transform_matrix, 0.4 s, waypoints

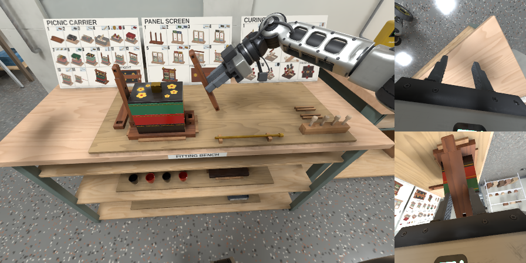R 563 -130 184, 9 74 -67, -99 10 -2, 35. L 518 490 133, 0 0 -100, 87 50 0, 52. Base. Head -10 46. Camera 119 -14 447, 68 -12 -72, -17 -98 0
right matrix: -0.056 -0.995 0.087 0.563 -0.668 0.102 0.738 -0.130 -0.742 -0.017 -0.670 0.184; gripper: 0.035
left matrix: -0.502 0.865 -0.004 0.518 0.865 0.502 0.000 0.490 0.001 -0.003 -1.000 0.133; gripper: 0.052
base: 0.000 0.000 0.000
head: -0.175 0.803

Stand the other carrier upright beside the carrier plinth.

right matrix: -0.037 -0.994 0.105 0.570 -0.334 0.112 0.936 -0.081 -0.942 0.000 -0.336 0.174; gripper: 0.000
left matrix: -0.502 0.865 -0.004 0.518 0.865 0.502 0.000 0.490 0.002 -0.003 -1.000 0.134
head: -0.176 0.804
